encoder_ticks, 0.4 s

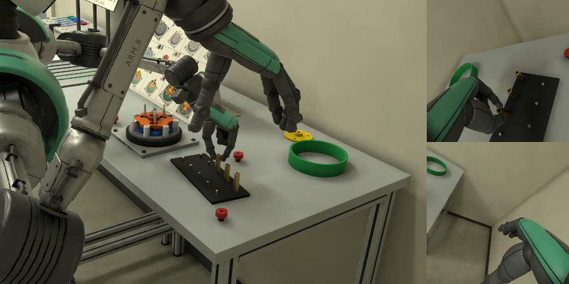R joints 20 81 45 116 92 -111 21, 343 -415 1213, 0 0 -100, 100 0 0, 96, tips 15 -12 123, 21 106 124, 4 106 125, -13 107 122, -28 104 102. L joints 76 49 -75 114 55 -64 38, 513 81 908, 0 -1 -100, -88 48 0, 1, tips 15 -34 124, 16 -57 125, 6 -44 67, -10 -40 59, -21 -40 53. Torso joints 236. Base. Camera 88 -1000 1469, 32 85 -41, 94 -32 7
2278,2974,2556,3366,3090,782,2289,96,15,-12,123,21,106,124,4,106,125,-13,107,122,-28,104,102,2917,2603,1200,3340,2675,1319,2483,1,15,-34,124,16,-57,125,6,-44,67,-10,-40,59,-21,-40,53,236,0,0,2048

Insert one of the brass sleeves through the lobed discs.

2279,2974,2556,3367,3090,781,2290,96,15,-12,123,21,106,124,4,106,125,-13,107,122,-28,104,102,2937,2739,1261,3432,2791,1305,2406,0,16,-45,121,18,-47,122,6,-45,63,-11,-42,57,-21,-41,52,236,0,0,2048
